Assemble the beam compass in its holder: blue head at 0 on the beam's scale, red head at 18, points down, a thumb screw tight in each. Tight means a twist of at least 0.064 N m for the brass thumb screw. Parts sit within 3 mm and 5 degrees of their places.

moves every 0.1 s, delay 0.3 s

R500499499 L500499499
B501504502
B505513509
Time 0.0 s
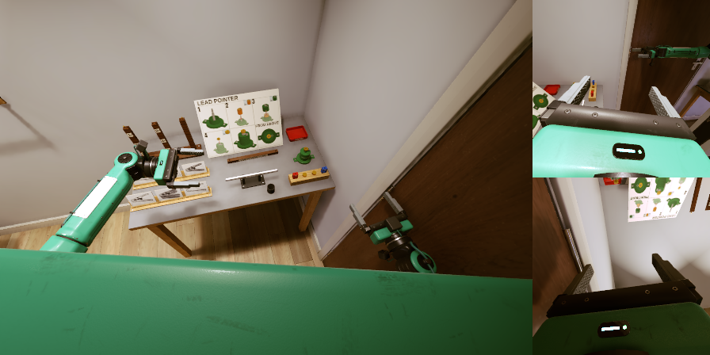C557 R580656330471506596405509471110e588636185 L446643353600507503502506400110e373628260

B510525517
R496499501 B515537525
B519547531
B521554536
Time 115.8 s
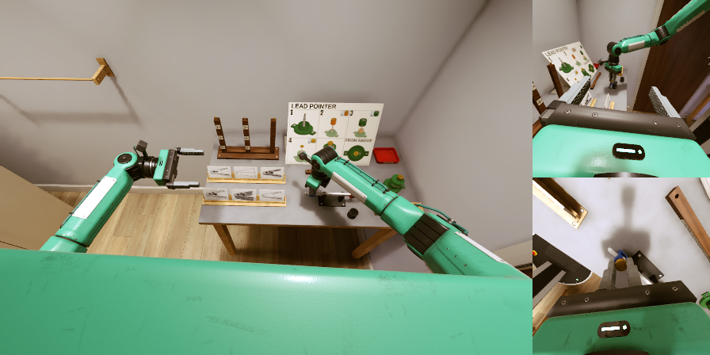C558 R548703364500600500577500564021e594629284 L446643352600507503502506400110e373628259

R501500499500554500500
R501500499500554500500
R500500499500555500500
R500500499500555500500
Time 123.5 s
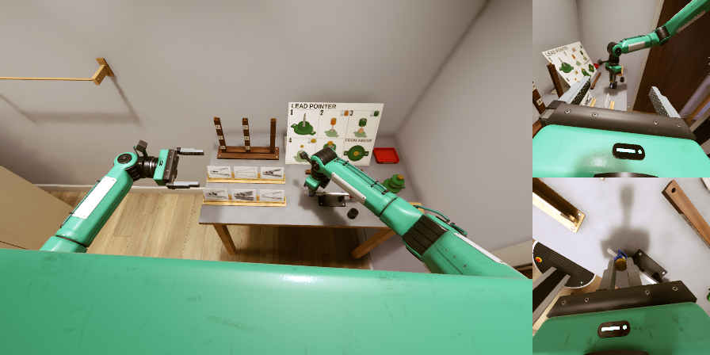C558 R548703364501600500568499573021e596627286 L446643352600507503502506400110e373628259

R498499499500501500500
R499499499500509500500
R500499499500519500500
R501499499500530500500e494504498
R501499499500537500500
R501499499500540500500
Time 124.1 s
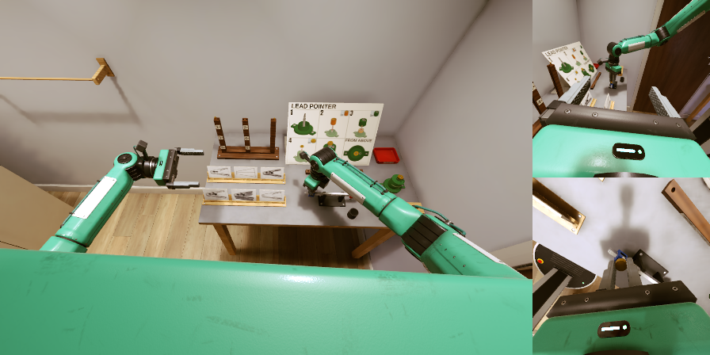C558 R547703364501600500572499569021e595628285 L446643352600507503502506400110e373628259

R500499499500539500500
R500499499500533500500
R500499499500525500500
R501499499501515500500
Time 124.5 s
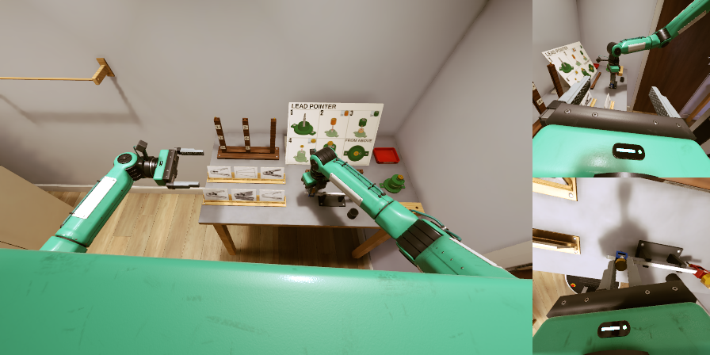C558 R547703364501600500597500525021e592630283 L446643352600507503502506400110e373628259

hold
R502499499
R503499499
hold
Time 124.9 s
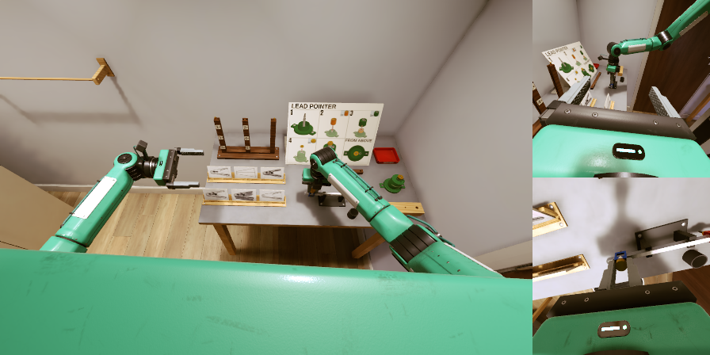C558 R547703364501600500599499487021e589633281 L446643352600507503502506400110e373628259

hold
R503500499500500500500
hold
hold
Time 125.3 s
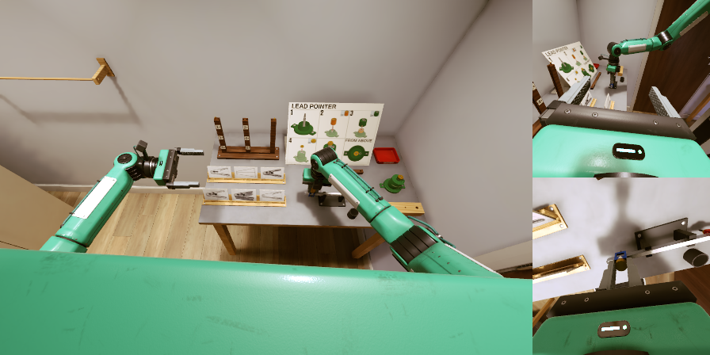C558 R548703364500600500599500487021e589633281 L446643352600507503502506400110e373628259

hold
R502499499500501499516
hold
R501499499500500500500
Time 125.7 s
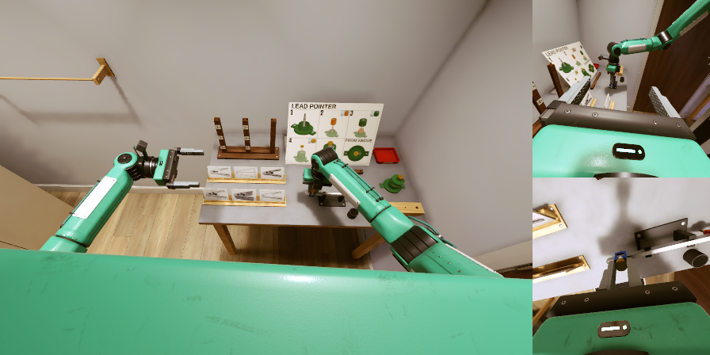C558 R548703364500600500599500488021e590633281 L446643352600507503502506400110e373628259

hold
hold
hold
hold
hold
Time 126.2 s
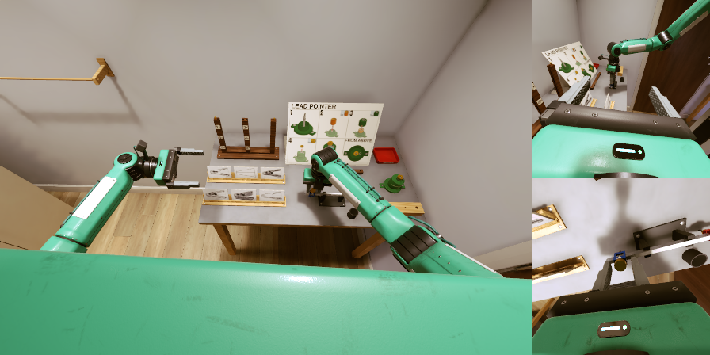C558 R548703364500600500599500487037e589633281 L446643352600507503502506400110e373628259

R500492499
R500484499
R501474496503500500500
R501468493507500500507
R501469488512500500500
R500472483516500500514
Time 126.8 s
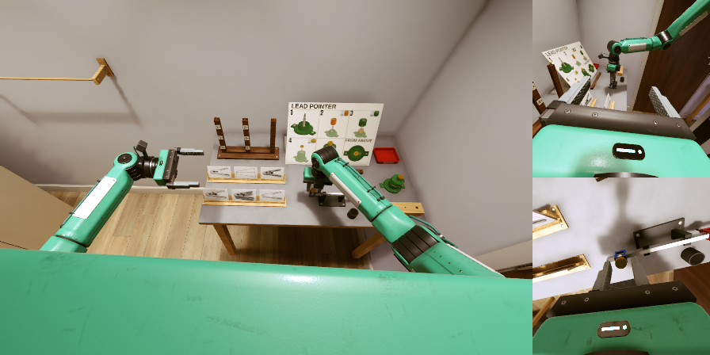C558 R548699363500600500599500487037e592633280 L446643352600507503502506400110e373628259

R500477479517500499500e525503470
R500481478517500499506
R499483479515500500500
R499485480513500500500
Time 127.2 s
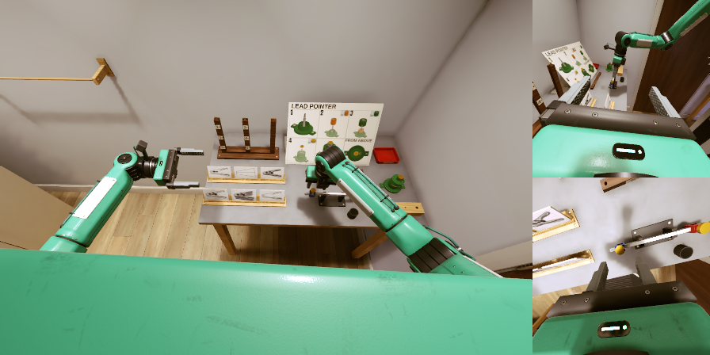C558 R548686358501598520599501487052e602634268 L446643352600507502502506400110e373628259

R500487483510500500500
R500491486506500500500
R500494493
R500498497501500500503
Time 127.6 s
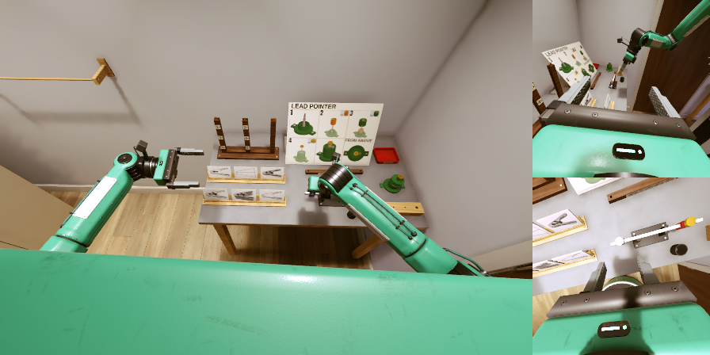C558 R547680350502592538599503488058e608635259 L446643352600507502502506400110e373628259

hold
hold
hold
hold
